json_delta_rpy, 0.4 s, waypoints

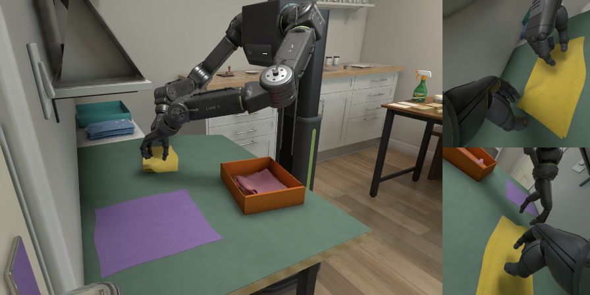R 531 2 52, 3 3 -100, 47 88 4, 19, tips 13 18 104, 13 61 105, 5 36 62, -8 34 56, -18 32 50. L 590 130 62, 6 -4 -100, -72 69 -7, 40, tips 12 -14 105, 18 -66 105, 3 -66 105, -10 -66 102, -23 -67 92. Base. Camera 749 1016 435, -38 -85 -37, -91 41 -1

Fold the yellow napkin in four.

{"right": {"position": {"x": -23.0, "y": 18.7, "z": -11.5}, "rotation": {"roll": -1.1, "pitch": 0.9, "yaw": 16.3}, "thumb": {"thumb_x": 0.1, "thumb_y": -0.3, "thumb_z": 0.0}, "index": {"index_x": -0.1, "index_y": 0.2, "index_z": 0.0}, "middle": {"middle_x": -0.1, "middle_y": 0.0, "middle_z": -0.8}, "ring": {"ring_x": -0.3, "ring_y": -0.5, "ring_z": 0.5}, "little": {"little_x": -0.4, "little_y": 0.0, "little_z": 0.3}}, "left": {"position": {"x": -12.5, "y": 9.8, "z": 7.4}, "rotation": {"roll": 0.5, "pitch": 1.2, "yaw": -15.2}, "thumb": {"thumb_x": -0.2, "thumb_y": 0.3, "thumb_z": 0.0}, "index": {"index_x": 0.0, "index_y": -0.5, "index_z": 0.0}, "middle": {"middle_x": 0.0, "middle_y": 0.1, "middle_z": 0.0}, "ring": {"ring_x": 0.0, "ring_y": -0.2, "ring_z": 0.0}, "little": {"little_x": 0.0, "little_y": -0.1, "little_z": 0.0}}, "base": {"forward": 0.2, "left": -0.5, "turn_left": 0.0}}
